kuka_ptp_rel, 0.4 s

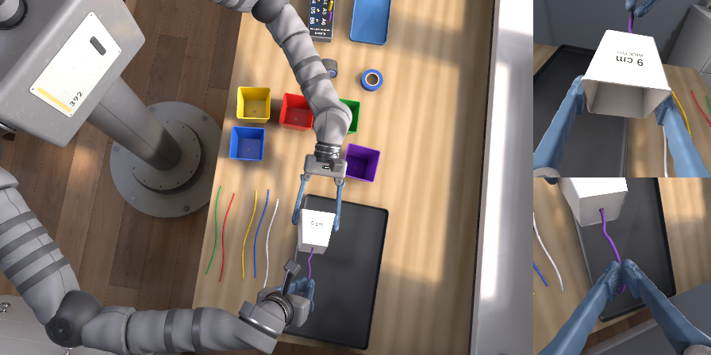R joints 77 27 -73 67 -117 82 -101, 714 -106 200, 24 41 -88, 88 30 38, 0. L joints 40 32 -50 80 -83 42 -75, 656 36 137, 40 -87 -30, -91 -42 0, 83. Camera 592 -81 1211, -9 13 -99, 83 56 0

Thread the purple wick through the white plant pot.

L: PTP_REL {A1 0.96, A2 -1.19, A3 -0.71, A4 -0.74, A5 -0.77, A6 -0.51, A7 1.16}
L: GRIP(73.6)
